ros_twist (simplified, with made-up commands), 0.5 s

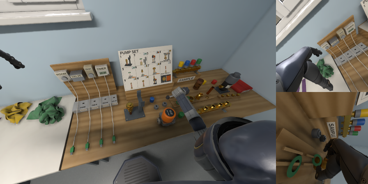R 497 -557 46, -26 -63 -73, 92 -38 0, 32, tips 16 13 113, 16 78 108, 6 43 74, -10 40 66, -21 39 59. L 468 353 492, 0 0 -100, -100 0 0, 96, tips 15 12 123, 23 -106 124, 6 -106 125, -10 -40 66, -22 -39 59. Base. Head -14 49. Camera 109 -19 693, 64 -16 -75, -25 -97 0

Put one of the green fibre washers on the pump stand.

right_twist: {linear: {x: -0.008, y: -0.014, z: -0.016}, angular: {x: 0.02, y: 0.00, z: -0.02}}
right_gripper: {position: 0.027}
right_thumb: {thumb_x: 0.001, thumb_y: 0.006, thumb_z: -0.004}
right_index: {index_x: 0.001, index_y: -0.004, index_z: -0.002}
right_middle: {middle_x: 0.000, middle_y: 0.001, middle_z: -0.005}
right_ring: {ring_x: 0.000, ring_y: 0.000, ring_z: -0.005}
right_little: {little_x: -0.001, little_y: 0.001, little_z: -0.005}
left_twist: {linear: {x: 0.000, y: 0.000, z: 0.000}, angular: {x: 0.00, y: 0.00, z: 0.00}}
left_gripper: {position: 0.096}
left_thumb: {thumb_x: 0.000, thumb_y: 0.000, thumb_z: 0.000}
left_index: {index_x: 0.000, index_y: 0.000, index_z: 0.000}
left_middle: {middle_x: 0.000, middle_y: 0.000, middle_z: 0.000}
left_ring: {ring_x: 0.000, ring_y: 0.000, ring_z: 0.000}
left_little: {little_x: 0.000, little_y: 0.000, little_z: 0.000}
cmd_vel: {linear: {x: 0.000, y: 0.000}, angular: {z: 0.000}}
head: {pan: 0.00, tilt: 0.00}
